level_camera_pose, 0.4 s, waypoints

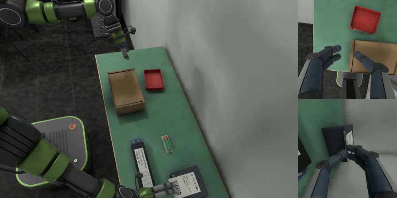R 163 790 74, 93 28 25, 27 -96 8, 0, tips 0 -6 145, 12 7 147, -12 7 146. L -40 704 674, 29 95 9, 29 0 -96, 30, tips 0 24 146, 12 -23 147, -12 -23 146. Base. Camera 876, 9 86 51, 99 -10 0
R541697268593528525527404508000t500500500i500500500m500500500 L490676419529595509529500404030t500500500i500500500m500500500 B500500500

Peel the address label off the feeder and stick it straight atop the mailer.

R537683269593528525527404508000t500512494i500490495m500493497 L490676419529595509529500404031i500499500
